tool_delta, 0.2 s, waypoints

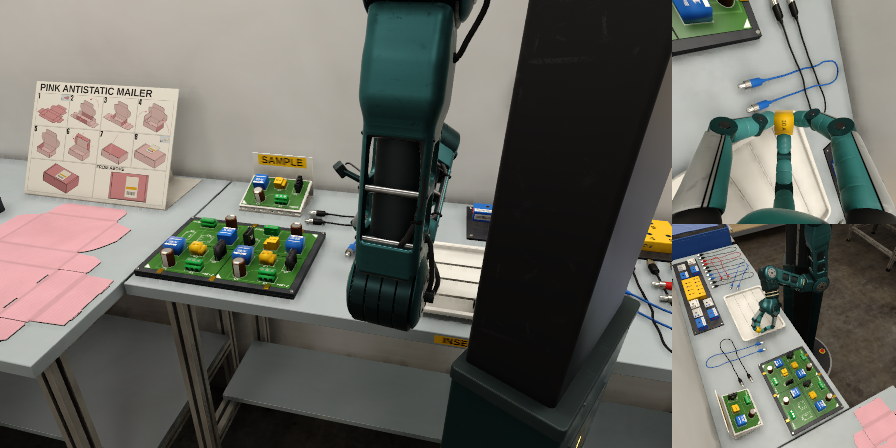R 83 439 801, 0 78 62, 88 -29 37, 21, tips 0 -19 151, 17 10 152, -15 9 151. Base. Camera 534, 0 49 87, 100 1 0

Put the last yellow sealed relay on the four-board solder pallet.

R526468506502515455486t500512494i486490492m511493494 B500500500
